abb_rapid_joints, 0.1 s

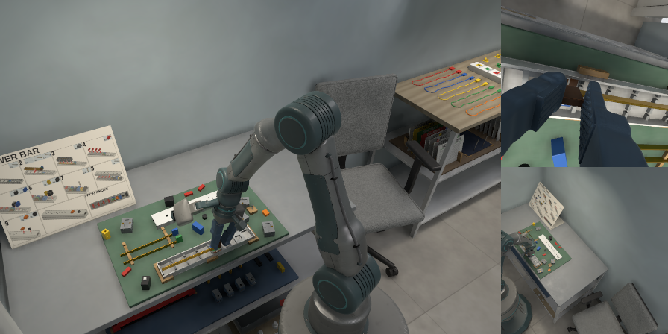R joints -10 19 130 29 30 -9, 427 133 870, 2 25 -97, 10 96 25, 19. Torso joints 112. Base. Camera -285 532 1862, 62 -46 -64, -59 -81 1
MoveAbsJ [-10.2,18.5,130.2,29.1,30.3,-9.3], vmax, fine, tool0;
g_MoveTo 19.2;
Set_torso [112.0];
Set_base [0.0,0.0,0.0];

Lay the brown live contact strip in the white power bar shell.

MoveAbsJ [-10.1,18.8,130.3,29.4,30.1,-9.8], vmax, fine, tool0;
g_MoveTo 9.5;
Set_base [0.2,-0.2,0.0];
